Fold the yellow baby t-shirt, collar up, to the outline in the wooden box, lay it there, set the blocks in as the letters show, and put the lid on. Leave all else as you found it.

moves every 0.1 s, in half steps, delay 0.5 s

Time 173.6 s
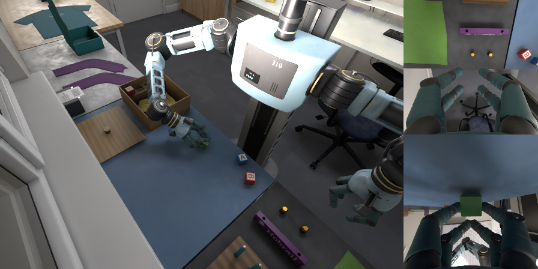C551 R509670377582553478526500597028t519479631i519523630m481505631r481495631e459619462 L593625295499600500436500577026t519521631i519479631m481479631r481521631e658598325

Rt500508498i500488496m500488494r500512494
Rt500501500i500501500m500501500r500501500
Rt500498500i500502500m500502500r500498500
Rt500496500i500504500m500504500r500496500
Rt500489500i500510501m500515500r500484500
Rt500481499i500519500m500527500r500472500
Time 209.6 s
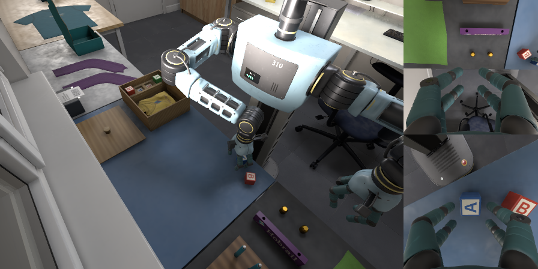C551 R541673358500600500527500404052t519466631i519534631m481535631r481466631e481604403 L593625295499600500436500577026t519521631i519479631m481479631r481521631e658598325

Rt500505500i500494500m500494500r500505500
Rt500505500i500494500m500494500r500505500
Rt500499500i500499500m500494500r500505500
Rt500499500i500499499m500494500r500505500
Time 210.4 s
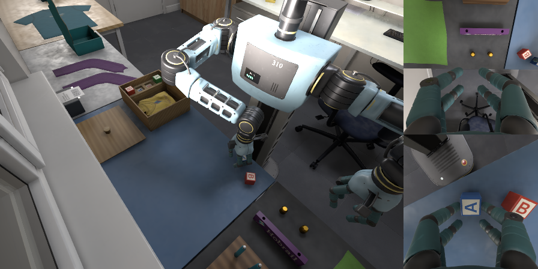C551 R541673358500600500527500404031t519477631i519524632m481522631r481478631e481604403 L593625295499600500436500577026t519521631i519479631m481479631r481521631e658598325

Rm500494500r500505500
Rm500494500r500505500
Rm500494500r500505500
Rm500494500r500505500
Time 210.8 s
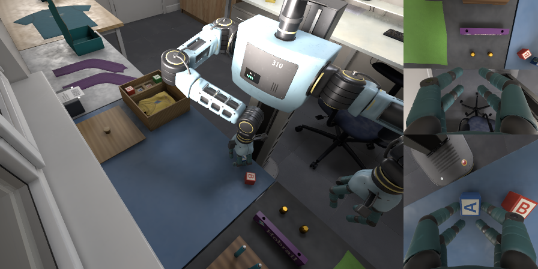C551 R541673358500600500527500404033t519475631i519524631m481516631r481483631e481604403 L593625295499600500436500577026t519521631i519479631m481479631r481521631e658598325

Rr500505500
Rr500505500
Rt500504499i500495499m500494497r500505498
Rt500510497i500486496m500486492r500513493
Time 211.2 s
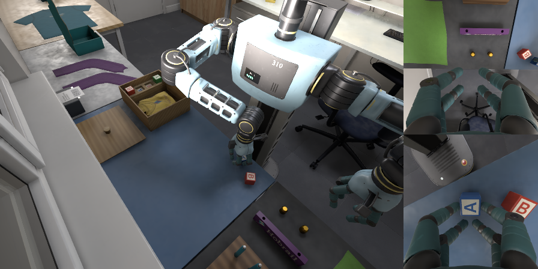C551 R541673358500600500527500404033t519475631i519524631m481509631r481488631e481604403 L593625295499600500436500577026t519521631i519479631m481479631r481521631e658598325

Rt500515495i500478492m500479487r500520488
Rt500515495i500477491m500478487r500521488
Ri500476491
hold
Ri500477491
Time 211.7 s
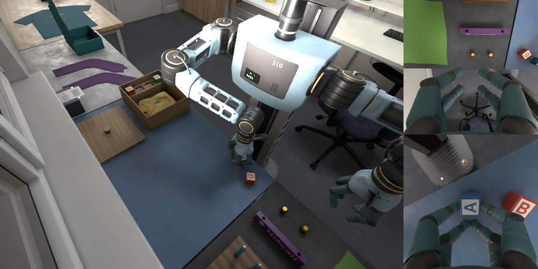C551 R541673358500600500527500404032t519476631i519524631m481506632r481492632e481604403 L593625295499600500436500577026t519521631i519479631m481479631r481521631e658598325

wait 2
R501498503
R501496503
R501494503
R499492502
R499492502
R499490502
R499488502500506500500
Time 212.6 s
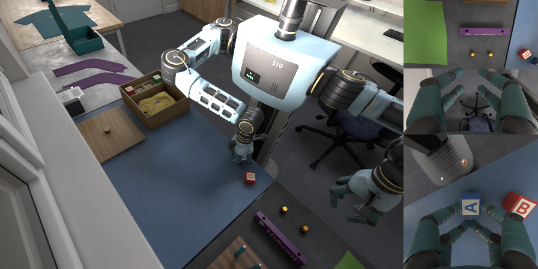C551 R541673358500600500527500404028t519478630i519522631m481504631r481493631e481604403 L593625295499600500436500577026t519521631i519479631m481479631r481521631e658598325

R498486503500514500500
R498486503500524500500
R498484503500530500500
R496484502500536500500
